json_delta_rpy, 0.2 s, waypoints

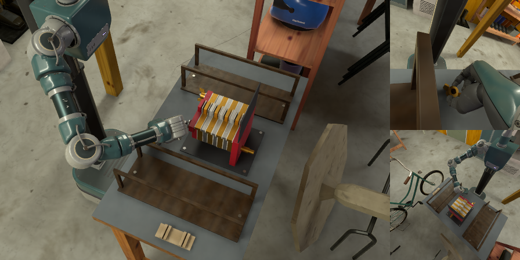R 366 -98 819, -8 -11 -99, -83 55 1, 10, tips 15 30 124, 16 65 125, 7 44 69, -10 40 61, -21 40 55. Base. Camera 834 -763 2048, -23 52 -82, 91 41 0

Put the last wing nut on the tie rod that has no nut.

{"arm": {"position": {"x": 0.5, "y": 0.0, "z": 6.6}, "grip": 0.00, "thumb": {"thumb_x": 1.1, "thumb_y": 6.4, "thumb_z": -1.2}, "index": {"index_x": 0.7, "index_y": -7.2, "index_z": -1.1}, "middle": {"middle_x": 0.0, "middle_y": 0.0, "middle_z": -3.0}, "ring": {"ring_x": 0.0, "ring_y": 0.5, "ring_z": -3.0}, "little": {"little_x": 0.0, "little_y": -0.1, "little_z": -1.9}}, "base": {"forward": 0.0, "left": -0.2, "turn_left": 0.0}}
